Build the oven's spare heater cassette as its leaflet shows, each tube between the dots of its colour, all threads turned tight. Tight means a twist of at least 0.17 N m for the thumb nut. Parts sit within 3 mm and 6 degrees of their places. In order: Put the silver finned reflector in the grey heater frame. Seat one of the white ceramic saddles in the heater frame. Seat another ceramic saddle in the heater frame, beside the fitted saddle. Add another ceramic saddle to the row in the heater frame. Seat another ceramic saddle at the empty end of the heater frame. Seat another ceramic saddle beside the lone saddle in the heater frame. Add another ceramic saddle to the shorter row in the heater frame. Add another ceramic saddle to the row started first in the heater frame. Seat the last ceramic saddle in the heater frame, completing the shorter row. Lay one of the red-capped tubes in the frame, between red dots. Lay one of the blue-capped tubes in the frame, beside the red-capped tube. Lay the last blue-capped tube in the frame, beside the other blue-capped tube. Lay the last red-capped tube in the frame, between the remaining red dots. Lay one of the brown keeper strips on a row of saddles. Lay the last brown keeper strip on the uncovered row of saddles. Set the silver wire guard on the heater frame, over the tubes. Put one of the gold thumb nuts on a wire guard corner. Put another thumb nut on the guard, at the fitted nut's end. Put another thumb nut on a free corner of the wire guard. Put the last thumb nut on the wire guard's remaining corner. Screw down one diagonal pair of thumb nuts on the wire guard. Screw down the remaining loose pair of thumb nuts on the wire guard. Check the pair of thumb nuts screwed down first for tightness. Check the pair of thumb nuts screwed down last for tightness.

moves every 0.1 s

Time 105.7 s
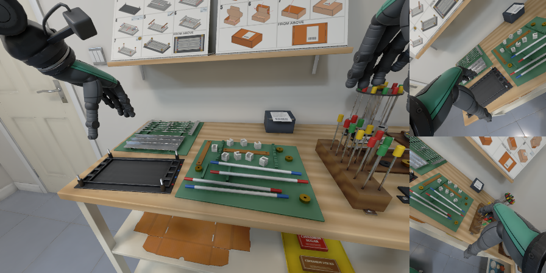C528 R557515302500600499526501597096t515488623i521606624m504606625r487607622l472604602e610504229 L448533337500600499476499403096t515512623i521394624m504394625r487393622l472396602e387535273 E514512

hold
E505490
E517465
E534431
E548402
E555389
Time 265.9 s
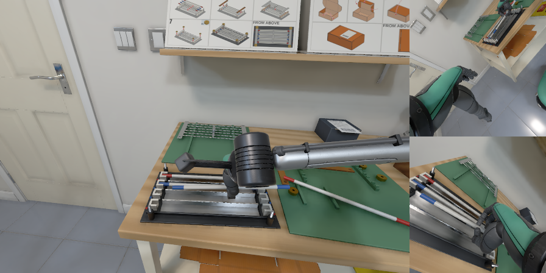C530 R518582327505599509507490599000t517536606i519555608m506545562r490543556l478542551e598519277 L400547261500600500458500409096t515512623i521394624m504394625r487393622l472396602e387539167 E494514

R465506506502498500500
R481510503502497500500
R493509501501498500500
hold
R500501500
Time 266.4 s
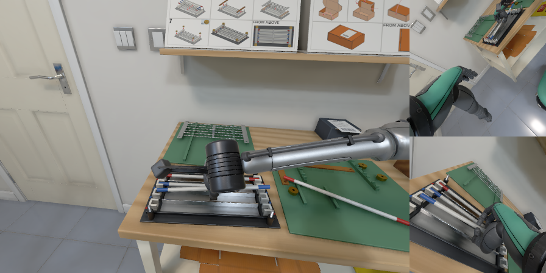C530 R510585328505599511504489599000t517536606i519555608m506545562r490543556l478542551e588520283 L400546260500600500458500409096t515512623i521394624m504394625r487393622l472396602e387539168 E494514

hold
hold
R501500500
hold
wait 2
R499502500500501502500
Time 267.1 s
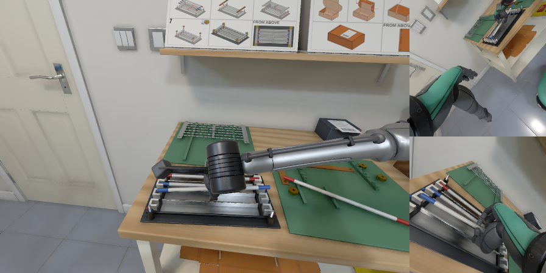C530 R510585328505599511504489599000t517536606i519555608m506545562r490543556l478542551e589520283 L400546260500600500458500409096t515512623i521394624m504394625r487393622l472396602e387539167 E494514

R499504500500501503500
R499507500500501503500
R500508500
R498507499
R496504500
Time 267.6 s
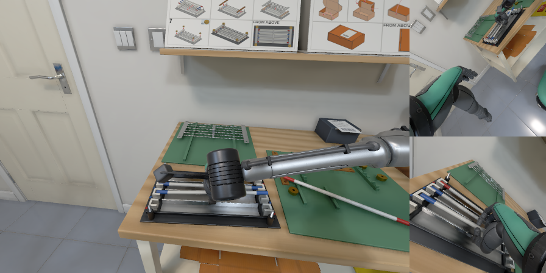C530 R509589328502599511506489599000t517536606i519555608m506545562r490543556l478542551e589522284 L400546260500600500458500409096t515512623i521394624m504394625r487393622l472396602e387539167 E494514

R497503500501500502500
R499504500501500504500
R501504499500500503500i501493496
R501502500t501504499i501495497
Rt500501499i500498499
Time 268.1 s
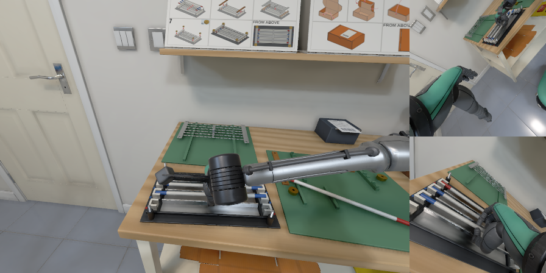C530 R509590328498599512506489599000t517535606i519555608m506545562r490543556l478542551e590523284 L400546260500600500458500409096t515512623i521394624m504394625r487393622l472396602e387539167 E494514

Rt500499500i500501500
Ri500502500
Rt500498500i500502500
Rt500497500i499504500m500500501r500499501l500500501
Ri499505500m500499505r500498504l500499504
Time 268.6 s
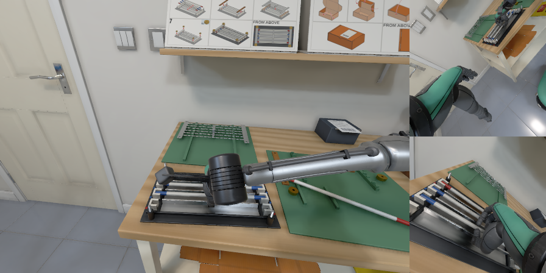C530 R508590328498599512506489599004t517533606i518558608m506545563r490543556l478542551e590523284 L400546260500600500458500409096t515512623i521394624m504394625r487393622l472396602e387539168 E494514

Rt500499500m500498507l501497504
Rm500498507r500498507l500499504
Rm500500506r500499505
Rm500500502r500500504l500500502
R500499500m500500502r500500502
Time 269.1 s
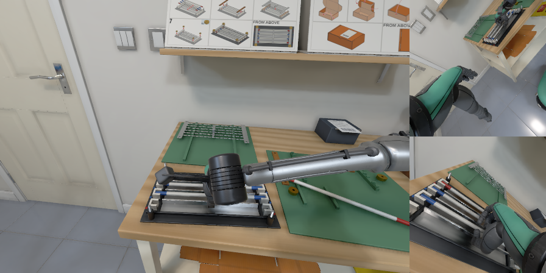C530 R508590328498599512506489599006t517532606i518562608m506543571r490540564l478540556e590523284 L400546260500600500458500409096t515512623i521394624m504394625r487393622l472396602e387539168 E494514

R500498500m500500502r500500502l500500502
Rl500500502
Rm500500502
R501498499r500500501l501499502
R501497499l501500501
R500496500l501500501
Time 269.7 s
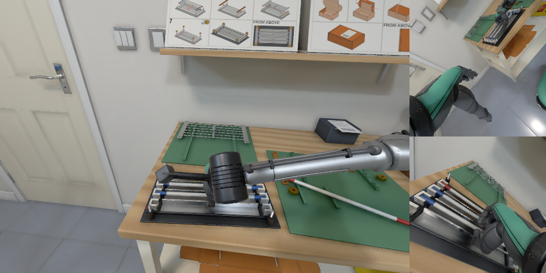C530 R509589328498599512506489599005t517532606i518562608m506543574r490540566l479539559e590523284 L400546260500600500458500409096t515512623i521394624m504394625r487393622l472396602e387539167 E494514

R500496500
R500497500
hold
hold
R500488500e502491497
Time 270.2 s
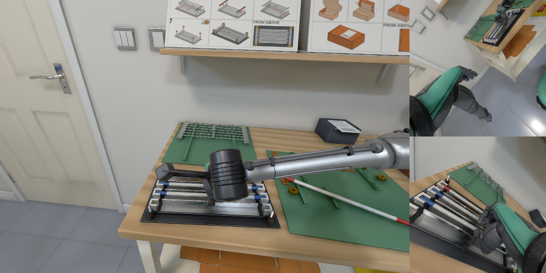C530 R509588328498599512506489599005t517532606i518562608m506543574r490540566l479539559e590523283 L400546260500600500458500409096t515512623i521394624m504394625r487393622l472396602e387539168 E494514

R500476499
R500470499
R500475499
R500483501
hold
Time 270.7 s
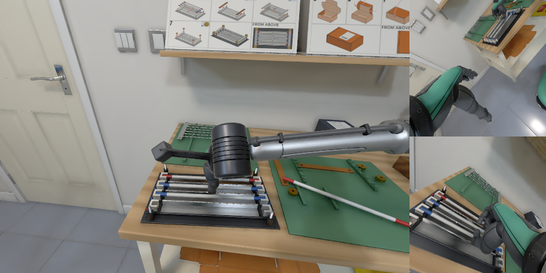C530 R508578329498599512506489599005t517532606i518562608m506543574r490540566l479539559e591519282 L400547261500600500458500409096t515512623i521394624m504394625r487393622l472396602e387539168 E494514

hold
hold
B503500500
B510498500
B519496500
B526495500
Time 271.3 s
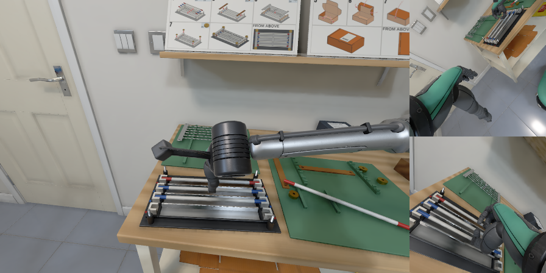C530 R509577329498599512506488599005t517532606i518562608m506543574r490540566l479539559e591519283 L400547261500600500458500409096t515512623i521394624m504394625r487393622l472396602e387539169 E494514

B526496500
B519497500
hold
hold
hold
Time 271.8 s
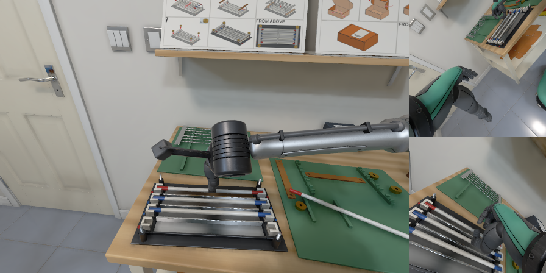C530 R509577329498599511506489599005t517532606i518562608m506543574r490540566l479539559e591518281 L400547261500600500458500409096t515512623i521394624m504394625r487393622l472396602e387539167 E494514

hold
hold
hold
hold
hold
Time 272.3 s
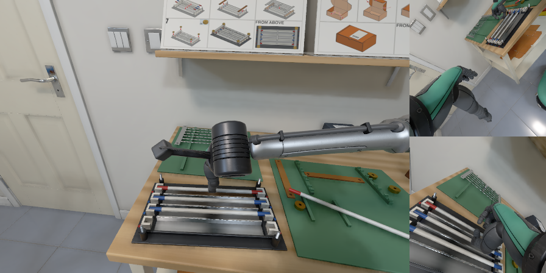C530 R509577329498599511506489599005t517532606i518562608m506543574r490540566l479539559e591518282 L400547261500600500458500409096t515512623i521394624m504394625r487393622l472396602e387539167 E494514

R500499499
hold
hold
Rt500499502i500502502m500501501
Rt501492510i499511511m499502513
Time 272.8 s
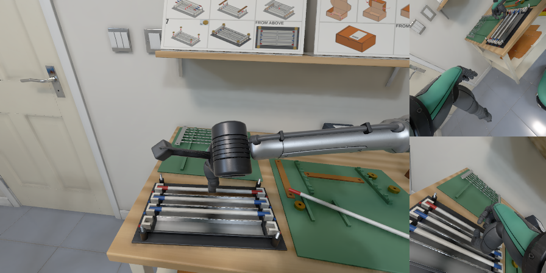C530 R509577329498599512506489599006t517532606i518562609m506543574r490540566l479539559e591518282 L400547261500600500458500409096t515512623i521394624m504394625r487393622l472396602e387539168 E494514

Rt501475518i500526517m498517537
Rt499463516i504537514m497540548
Rt499465508i504531505m499554537
Rt498479500i506515500m502547517
Rt498490497i504506498m503528502
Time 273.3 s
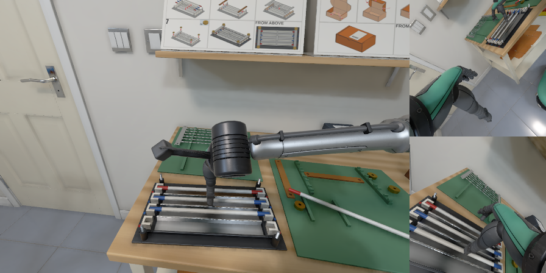C530 R509577329498599512506489599092t517492624i521603625m504593626r490540566l479539559e591518282 L400547261500600500458500409096t515512623i521394624m504394625r487393622l472396602e387539168 E494514

Rt498496499m502513499
hold
hold
hold
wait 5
R512500498500502500500t500510501i500491501m500494500
